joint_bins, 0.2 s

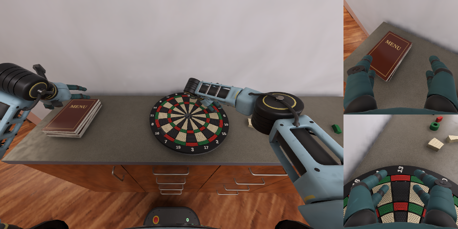R joints 89 14 -107 58 -123 97 28, 629 -248 71, 22 -69 -69, -95 -30 0, 54, tips 19 -35 131, 19 35 131, -19 35 131, -19 -35 131. L joints 24 63 0 122 -140 98 -41, 510 435 218, 61 35 -71, 50 -87 0, 112, tips 19 66 131, 19 -66 131, -19 -66 131, -19 66 131. Torso joints 743. Base. Head 0 47. Camera 134 1 523, 68 0 -73, 0 -100 0

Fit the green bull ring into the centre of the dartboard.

131 139 127 142 126 126 127 130 128 125 128 128 131 128 128 131 128 128 125 128 128 128 128 128 128 128 128 255 128 128 128 128 128 128 128 128 128 128 128 128 128 128 128 128 128 128
